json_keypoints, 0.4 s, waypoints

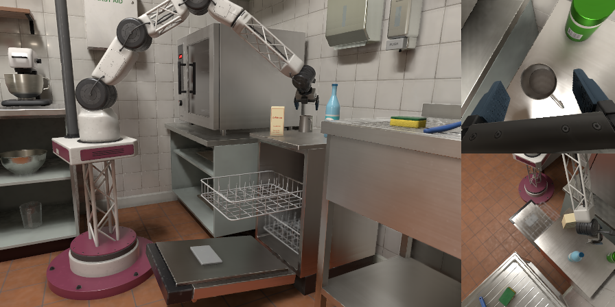R 912 -593 868, 59 26 -77, 41 -91 0, 94. Camera -487 -1584 951, 64 74 -20, 76 -65 1
{"arm": {"points": [841.3, -624.4, 959.9, 888.3, -540.8, 868.0, 934.8, -644.9, 867.8]}}

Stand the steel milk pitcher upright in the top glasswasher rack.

{"arm": {"points": [855.1, -608.0, 916.8, 909.0, -528.6, 824.9, 946.6, -636.2, 824.7]}}
